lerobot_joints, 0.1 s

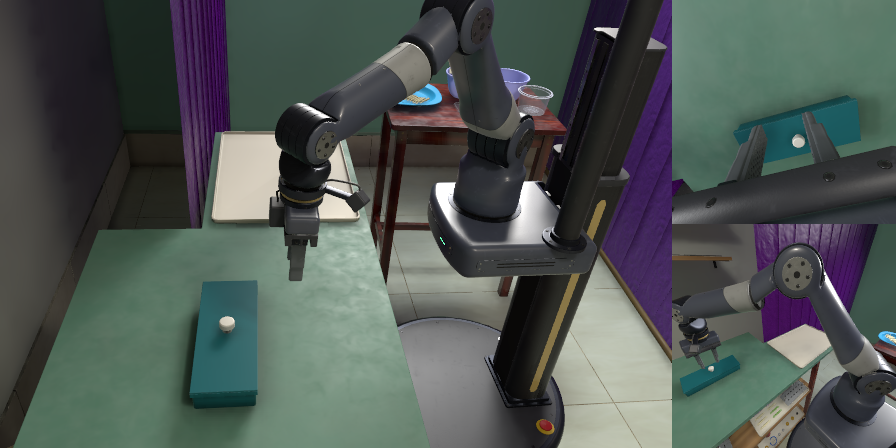R joints -38 46 57 -2 74 39, 517 344 183, 5 -1 -100, 2 100 -1, 42. Torso joints 486. Base. Camera 581 1075 754, -14 -82 -56, -99 13 6
{"j1.pos": -37.9, "j2.pos": 46.4, "j3.pos": 57.1, "j4.pos": -2.5, "j5.pos": 74.3, "j6.pos": 39.5, "grip.pos": 38, "t1.pos": 486.2, "forward.pos": 0.0, "left.pos": 0.0, "turn_left.pos": 0.0}

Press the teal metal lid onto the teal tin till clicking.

{"done": true}
